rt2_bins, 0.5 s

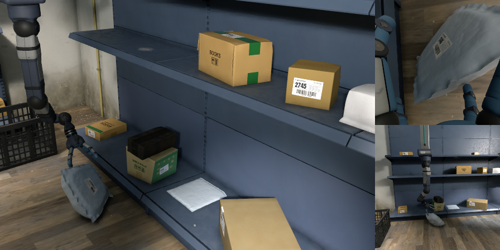R 175 -54 242, 11 -58 -81, -61 60 -52, 150, tips 0 -84 147, 114 0 129, 0 85 147, -115 0 129. Base. Camera -454 -1889 1217, 53 76 -38, 82 -57 1

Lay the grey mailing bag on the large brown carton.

0 127 127 122 140 137 124 56 128 138 127 128 128 128 129 115 127 128 128 128 128 128 128
